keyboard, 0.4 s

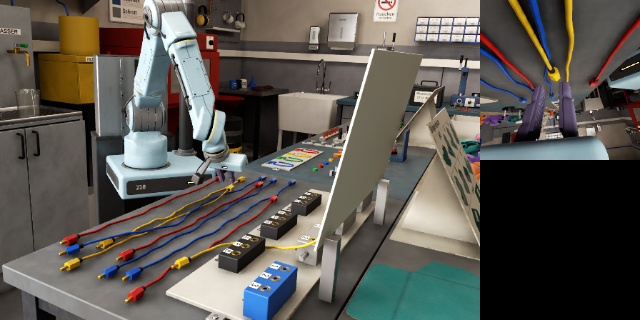R -31 346 1174, 21 85 49, -92 0 38, 19. Camera 393, 1 24 97, 100 -4 0

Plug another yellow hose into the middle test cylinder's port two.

> d2 f6 w4 x1
